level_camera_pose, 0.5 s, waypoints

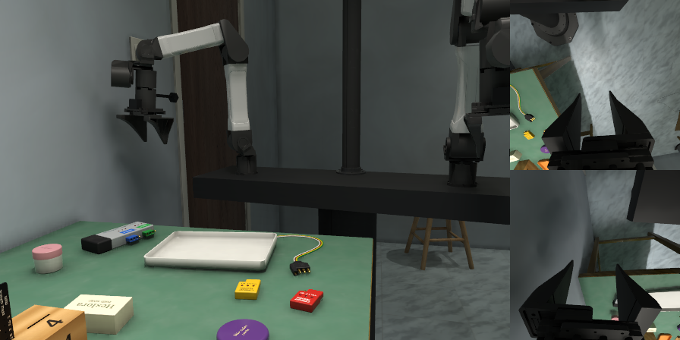R -297 94 1226, -9 100 -2, 87 7 -48, 75. L 433 98 754, 5 100 -2, 92 -5 -39, 49. Camera 293, 0 16 99, 100 3 0
R426524557491600498587507452075 L608525439505600498592495461049

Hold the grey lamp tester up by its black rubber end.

R423535511479596484583509445075 L566537433511597478598486486049
